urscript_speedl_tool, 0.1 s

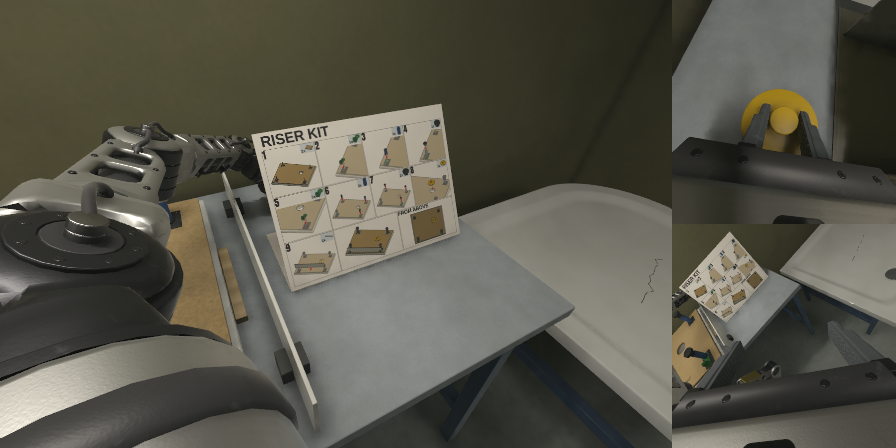R 362 99 -119, 0 58 81, 96 22 -16, 110. L -87 440 691, 64 70 31, 43 1 -90, 36. Base. Head 50 38. Camera 1236, 0 62 79, 100 0 0

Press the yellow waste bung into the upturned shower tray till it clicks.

speedl(in_tool([0.000, 0.000, 0.000, 0.00, 0.00, 0.00]), a=5) # right
rq_move(0) # right
speedl(in_tool([0.000, 0.000, 0.000, 0.00, 0.00, 0.00]), a=5) # left
rq_move(203) # left
set_base([0.000, 0.000, 0.00])
set_head([0.00, 0.00])
